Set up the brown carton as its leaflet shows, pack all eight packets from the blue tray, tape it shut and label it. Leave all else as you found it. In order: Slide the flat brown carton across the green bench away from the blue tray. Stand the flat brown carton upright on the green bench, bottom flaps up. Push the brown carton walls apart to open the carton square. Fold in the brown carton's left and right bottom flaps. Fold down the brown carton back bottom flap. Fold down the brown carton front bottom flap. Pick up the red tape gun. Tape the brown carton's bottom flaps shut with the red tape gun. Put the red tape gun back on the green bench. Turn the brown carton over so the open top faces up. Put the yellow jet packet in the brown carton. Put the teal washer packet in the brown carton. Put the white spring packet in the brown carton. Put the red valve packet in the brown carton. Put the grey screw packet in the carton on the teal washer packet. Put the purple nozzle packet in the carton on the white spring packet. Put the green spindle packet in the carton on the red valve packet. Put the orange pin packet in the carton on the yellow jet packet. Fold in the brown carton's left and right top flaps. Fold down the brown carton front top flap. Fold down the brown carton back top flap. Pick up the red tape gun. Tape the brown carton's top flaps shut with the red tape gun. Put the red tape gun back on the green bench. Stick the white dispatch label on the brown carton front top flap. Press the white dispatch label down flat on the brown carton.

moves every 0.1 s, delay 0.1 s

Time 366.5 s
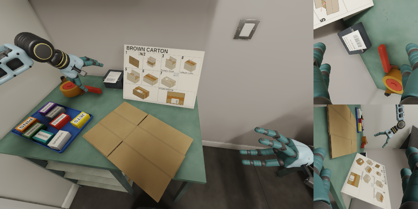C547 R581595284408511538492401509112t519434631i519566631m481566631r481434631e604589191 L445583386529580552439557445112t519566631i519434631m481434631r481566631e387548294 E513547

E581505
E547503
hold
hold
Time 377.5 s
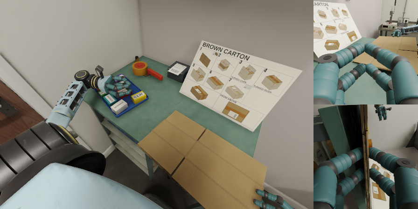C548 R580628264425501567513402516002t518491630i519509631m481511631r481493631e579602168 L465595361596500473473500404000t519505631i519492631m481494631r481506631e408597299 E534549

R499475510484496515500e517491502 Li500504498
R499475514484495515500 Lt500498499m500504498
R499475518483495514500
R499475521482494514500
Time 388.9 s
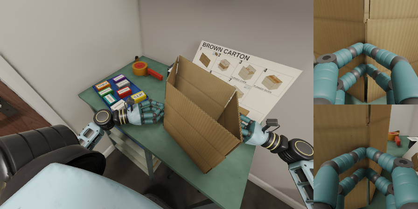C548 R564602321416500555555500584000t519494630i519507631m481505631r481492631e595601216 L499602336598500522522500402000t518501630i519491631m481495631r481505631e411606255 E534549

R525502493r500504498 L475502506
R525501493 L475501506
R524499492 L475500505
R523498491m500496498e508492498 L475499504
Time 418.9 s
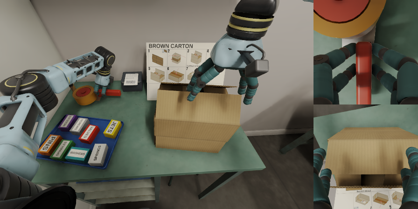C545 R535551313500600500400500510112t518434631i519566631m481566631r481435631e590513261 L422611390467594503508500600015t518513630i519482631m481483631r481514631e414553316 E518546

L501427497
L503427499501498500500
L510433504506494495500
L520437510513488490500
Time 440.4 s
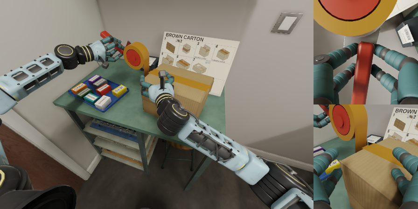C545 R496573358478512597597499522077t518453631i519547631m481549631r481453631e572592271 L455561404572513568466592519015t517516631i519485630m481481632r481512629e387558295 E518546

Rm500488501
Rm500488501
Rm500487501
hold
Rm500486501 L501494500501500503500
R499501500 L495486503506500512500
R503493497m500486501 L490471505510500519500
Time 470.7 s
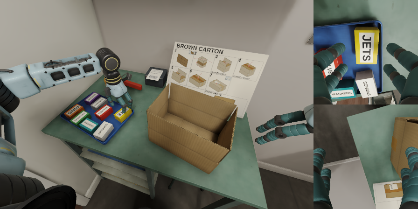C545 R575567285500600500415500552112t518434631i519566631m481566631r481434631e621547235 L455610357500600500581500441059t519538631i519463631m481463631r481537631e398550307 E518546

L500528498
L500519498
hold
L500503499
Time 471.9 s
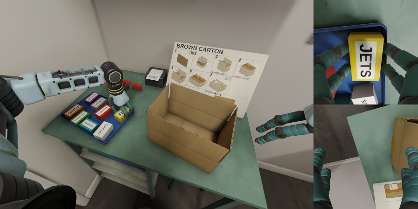C545 R575567285500600500415500552112t518434631i519566631m481566631r481434631e621547235 L456619356500600500581500441044t519531632i519470631m481471631r481535631e398552307 E518546

Lt500493498i500508498m500508498r500490498
Lt500488497i500514496m500513496r500484497
Lt500487497i500516496m500515496r500484497
hold
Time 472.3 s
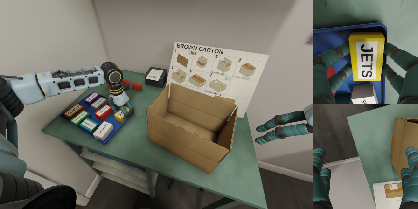C545 R575567285500600500415500552112t518434631i519566631m481566631r481434631e621547235 L456619356500600500581500441041t519530631i519473630m481473631r481531630e398552307 E518546

hold
L499480499
L500461499
L504441497e500482499
L510431493500499500500e503478501
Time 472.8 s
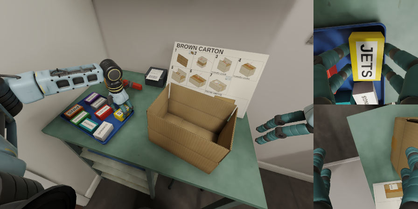C545 R575567285500600500415500552112t518434631i519566631m481566631r481434631e621547234 L456612356500600500581500441040t519529631i519473631m481473631r481530631e397550306 E518546

L522426486500498500500e510476506
L534425479e518475511
L545427472499497501500e526473515
L551431469499497500500e533471517
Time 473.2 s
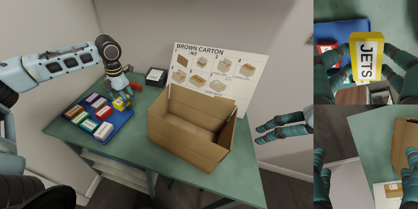C545 R575568285500600500415500552112t518434631i519566631m481566631r481434631e621547235 L463590352500600501582500443040t519529631i519473631m481473631r481530631e401542309 E518546

L557437465499497500500e538470517
L562446462500497500500e544470517
L567459459e550472516
L571473457500498500500e554475514
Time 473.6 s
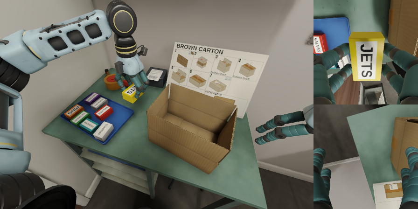C545 R575568285500600500415500552112t518434631i519566631m481566631r481434631e621547235 L481570342500600501584500446040t519529631i519473631m481473631r481530631e414532314 E518546

L572489456
L569504457
L554529466
L536552476499499499500
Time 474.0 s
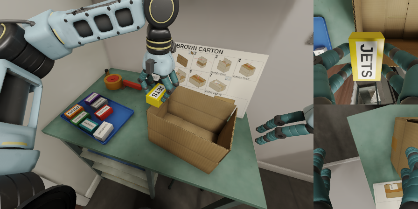C545 R575568285500600500415500552112t518434631i519566631m481566631r481434631e620547235 L504566328499600501585501447040t519529631i519473631m481473631r481530631e431528318 E518546

L518570487e512524510
L507578494e503528509
L501581497
L499580498
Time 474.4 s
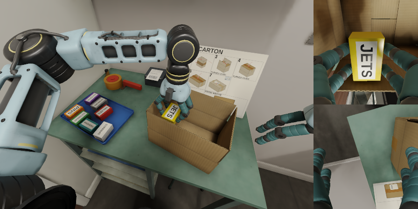C545 R575568285500600500415500552112t518434631i519566631m481566631r481434631e620547235 L511588324499600500585501448040t519529631i519473631m481473631r481530631e435536321 E518546

L498571498
L498558498
L499544498
L499533499
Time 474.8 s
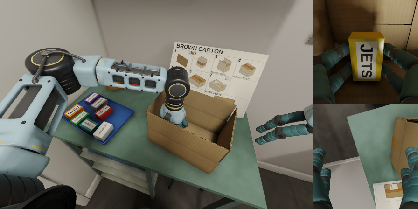C545 R575568285500600500415500552112t518434631i519566631m481566631r481434631e620547234 L511611324500600500585500448040t519529631i519473631m481473631r481530631e435545323 E518546

L499520499
hold
hold
L499500499
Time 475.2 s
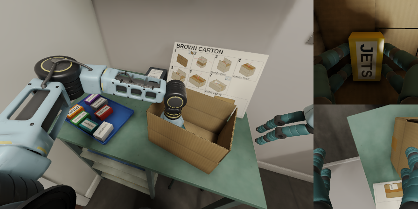C545 R575568285500600500415500552112t518434631i519566631m481566631r481434631e620547234 L511617324500600500585500448040t519529631i519473631m481473631r481530631e435548323 E518546

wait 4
L498499500
hold
hold
L499499499
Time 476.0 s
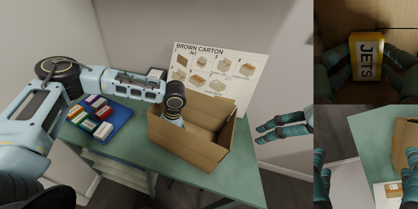C545 R575568285500600500415500552112t518434631i519566631m481566631r481434631e620547235 L510618324500600500585500447040t519529631i519473631m481473631r481530631e435548323 E518546

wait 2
L499500499t500494499i500508498m500507498r500493499
Lt500499500i500499500m500499500r500499500
Lt500502500i500498500m500498500r500502500
Lt500504500i500496500m500496500r500504500
Lt500507500i500493500m500493500r500507500
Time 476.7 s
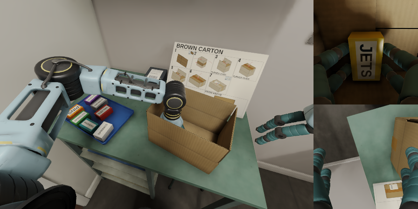C545 R575568285500600500415500552112t518434631i519566631m481566631r481434631e620547235 L510618324500600500585500447045t519531631i519470631m481471631r481532631e435548323 E518546

Lm500493500
Lt500503500r500502500
hold
L499490499e501491499
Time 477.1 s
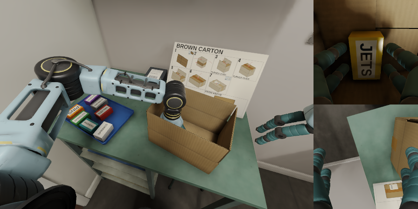C545 R575568285500600500415500552112t518434631i519566631m481566631r481434631e620547235 L510618324500600500585500447056t519537631i519464631m481464631r481537631e435548323 E518546

L499472499e499484498
L500450499
L500432499
L499421499
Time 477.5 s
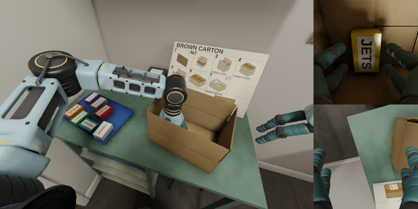C545 R575567285500600500415500552112t518434631i519566631m481566631r481434631e620547235 L510608324500600500585500448057t519537631i519464631m481464631r481536631e434541322 E518546

L499416499
L496415499500501501500e501467492
L491416500500502501500e499466490
L475428502500506501500t500501500i500498500m500498500r500502500e485473489
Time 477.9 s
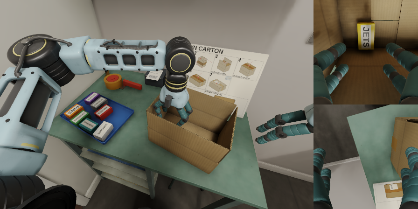C545 R575567285500600500415500552112t518434631i519566631m481566631r481434631e620547235 L510581324500600500585500447057t519537631i519464631m481464631r481536631e433531319 E518546

L452449506500511500500e463488488
L430472509499517500500e443504486
L417490512499521500500e431515481
L412503512499526501500
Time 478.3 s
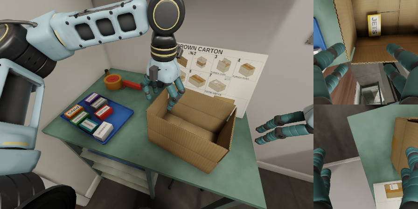C545 R575568285500600500415500552112t518434631i519566631m481566631r481434631e620547235 L495565327501600500577500437059t519537631i519462631m481462631r481538631e418530315 E518546

L412513512500532501500
L415521511500538502500
L418527511500542501500
L422531510500545502500
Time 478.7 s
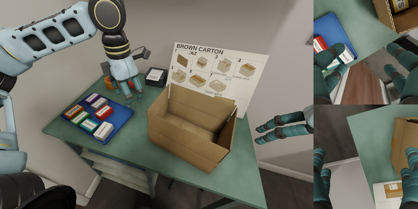C545 R575568285500600500415500552112t518434631i519566631m481566631r481434631e621547235 L468569331501600500550500413059t519537631i519462631m481462631r481538631e396540304 E518546

L425533510500547501500
L427534510500548502500
L428535509500548501500
L432538509501546501500
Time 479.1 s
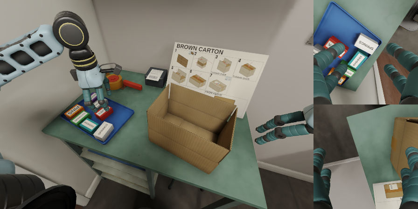C545 R575568285500600500415500552112t518434631i519566631m481566631r481434631e621547235 L444580335501600500500500400059t519537631i519462631m481462631r481538631e383548289 E518546

L438542507501541501500
L452546506501532502500
L468547503500521502500
L483540501
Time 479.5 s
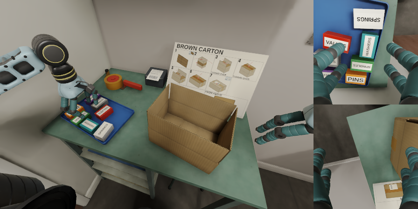C545 R575568286500600500415500552112t518434631i519566631m481566631r481434631e621547235 L425594338501600500458501409059t519537631i519462631m481462631r481538631e378552278 E518546

R501500499 L493525500500505501500
hold
hold
L500500498
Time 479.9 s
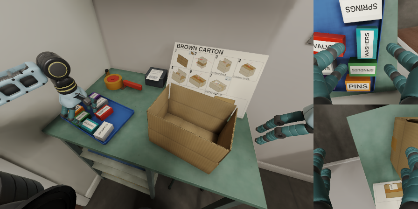C545 R575568285500600500415500552112t518434631i519566631m481566631r481434631e621547235 L422602338500600500452500412059t519537631i519462631m481462631r481538631e377552276 E518546

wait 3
L501499499
hold
hold
L500514498
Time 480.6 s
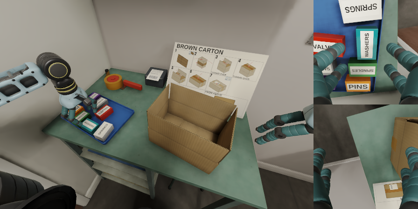C545 R575568285500600500415500552112t518434631i519566631m481566631r481434631e621547235 L422602338500600500452500412059t519537631i519462631m481462631r481538631e377552276 E518546

L500528498
L499537497500499500500
L499536498
L499532498
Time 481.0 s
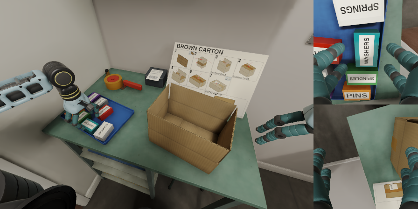C545 R575568285500600500415500552112t518434631i519566631m481566631r481434631e621547235 L422612338500600499452499412059t519537631i519462631m481462631r481538631e377553276 E518546

L500528499
L500519499
hold
hold
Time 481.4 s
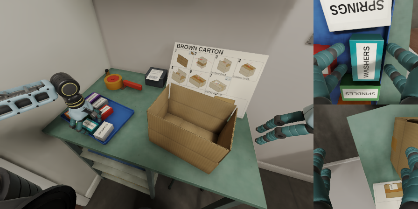C545 R575568285500600500415500552112t518434631i519566631m481566631r481434631e621547235 L422619338500600500453500412059t519537631i519462631m481462631r481538631e377553277 E518546

Lt500495500i500505500m500505500r500495500
hold
Lt500495500i500505500m500505500r500495500
Lt500495500i500505500m500505500r500495500
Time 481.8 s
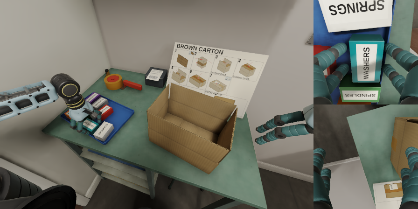C545 R575568285500600500415500552112t518434631i519566631m481566631r481434631e621547235 L422619338500600500453500412050t519533631i519466631m481466631r481534631e377553277 E518546

Lt500495500i500505500m500505500r500495500
Lt499500500i500505500m500505500r500495500
Li500505500m500505500r500495500
Li500505500m500500501r500500501
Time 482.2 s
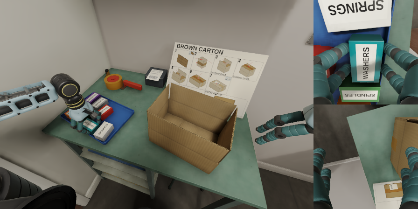C545 R575568286500600500415500552112t518434631i519566631m481566631r481434631e621547235 L422619338500600500453500412044t518532631i519471631m481470631r481530631e377553277 E518546

Lt500496499m500504499r500495499
Lt500491499i500510498m500511498r500488498
Lt500487497i500516495m500517495r500482495
Li500517495
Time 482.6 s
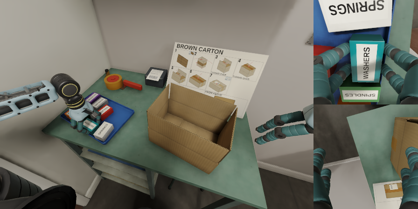C545 R575568286500600500415500552112t518434631i519566631m481566631r481434631e621547235 L422619338500600500453500412040t518529631i519472631m481472631r481529631e377553277 E518546

Lr500483496
Lm500516496
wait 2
L500482499
L501464499
L506445499501504500500
L514436499500509500500
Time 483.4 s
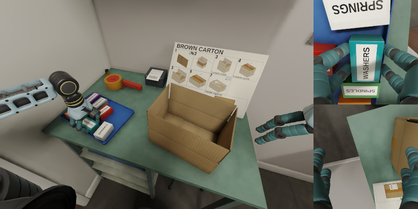C545 R575568285500600500415500552112t518434631i519566631m481566631r481434631e621547235 L422613337500600500453500412040t518529631i519472631m481472631r481529631e377553276 E518546

L530437500500521500500
L546442501500532500500
L559450502500541500500
L566455502500545500500
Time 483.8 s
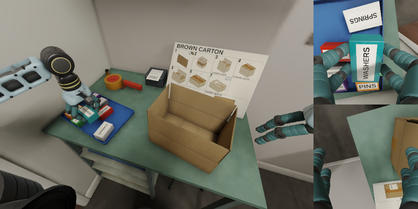C545 R575568286500600500415500552112t518434631i519566631m481566631r481434631e621547235 L432593338500600500433500426040t518529631i519472631m481472631r481529631e381551285 E518546

L568459501500546500500e537484554
L569460501500547500500
L569461501500547500500
L570461501500547500500
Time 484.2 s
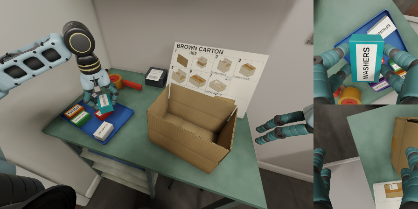C545 R575567285500600500415500552112t518434631i519566631m481566631r481434631e621547235 L454580339500600500405500469040t518529631i519472631m481472631r481529631e393545302 E518546

L574464501500545500500e560477543
L577468501500542499500e562471535
L579475501500535499500e565466527
L580481501500529499500e568469521
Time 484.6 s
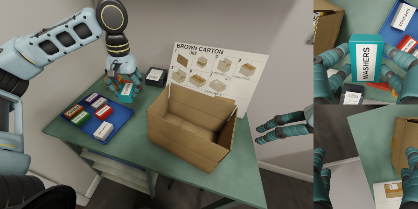C545 R575568285500600500415500552112t518434631i519566631m481566631r481434631e621547235 L478568340499600500402500519040t518529631i519472631m481472631r481529631e413537315 E518546

L580488502501522499500e572477517
L580495503501518499500e574486512
L578506503501514499500
L571519502501512499500
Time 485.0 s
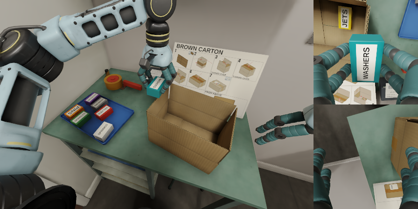C545 R575568285500600500415500552112t518434631i519566631m481566631r481434631e621547235 L504565341499600499410500544040t518529631i519472631m481472631r481529631e437530320 E518546

L552540501501508499500
L531558501501505499500
L512572501e505531508
L502577501
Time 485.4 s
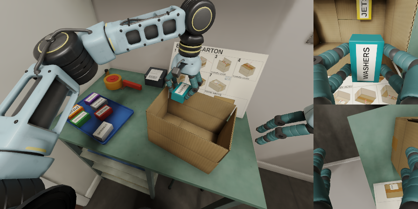C545 R575568285500600500415500552112t518434631i519566631m481566631r481434631e620547235 L521577341499600500415499553040t518529631i519472631m481472631r481529631e448537321 E518546

L498579500
L497577500
L497567499
L497554499
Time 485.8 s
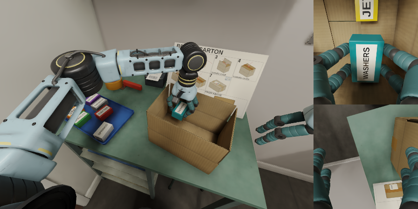C545 R575568285500600500415500552112t518434631i519566631m481566631r481434631e620547234 L522603341499600500415499553040t518529631i519472631m481472631r481529631e448548323 E518546

L497540499
L498530499
L498518500
L499509499
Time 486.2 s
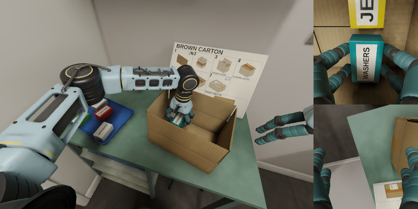C545 R575568285500600500415500552112t518434631i519566631m481566631r481434631e620547234 L521617341499600500415500553040t518529631i519472631m481472631r481529631e447554323 E518546

hold
hold
hold
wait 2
L498499500
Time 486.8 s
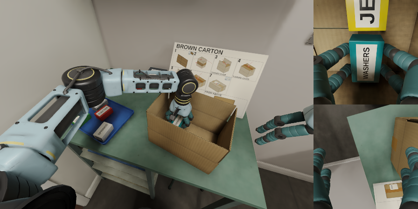C545 R575568285500600500415500552112t518434631i519566631m481566631r481434631e620547234 L521618341500600500415500553040t518529631i519472631m481472631r481529631e447554323 E518546

hold
hold
L498499499
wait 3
Lt500495499i500509498m500508498r500492498
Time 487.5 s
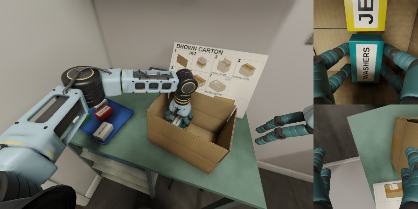C545 R575568285500600500415500552112t518434631i519566631m481566631r481434631e620547234 L521618341500600500415500553043t518530631i519471631m481470631r481529631e447554323 E518546

Lt500499500i500499500m500499500r500499500
Lt500502500i500498500m500498500r500502500
Lt500504500i500496500m500496500r500504500
Lt500507500i500493500m500494500r500507500
Lm500494500
Lt500503500m500496500
Li500498500
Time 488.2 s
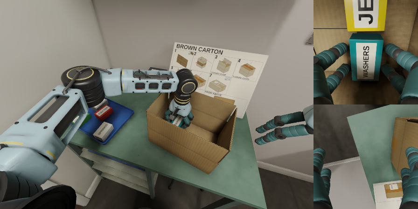C545 R575568285500600500415500552112t518434631i519566631m481566631r481434631e620547234 L521618341500600500415500553055t518536631i519465631m481465631r481535631e447554323 E518546

L499490500
L499471499
L499448499
L499429499e499467498
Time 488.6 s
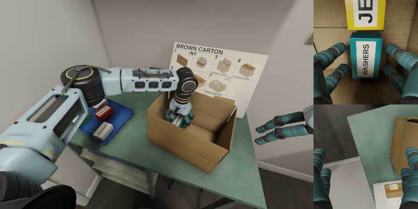C545 R575568285500600500415500552112t518434631i519566631m481566631r481434631e620547234 L521613341500600500415500553056t518536631i519464631m481464631r481536631e447551323 E518546

L499419499
L499413499
L495413498t500502500i500498500m500498500r500502500
L487415497e499464492
